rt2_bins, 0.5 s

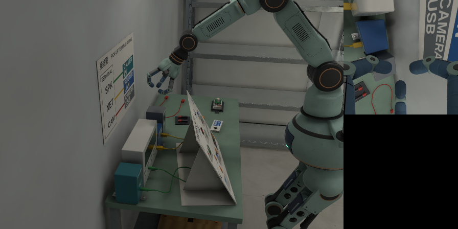R 662 49 264, 53 3 -85, 71 -56 43, 30, tips 0 -23 133, 20 11 132, -20 11 132. Base. Camera 378 1354 797, 15 -89 -44, -99 -17 1

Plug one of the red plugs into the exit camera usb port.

0 128 128 128 128 128 128 201 128 128 128 128 128 128 128 128 128 127 67 128
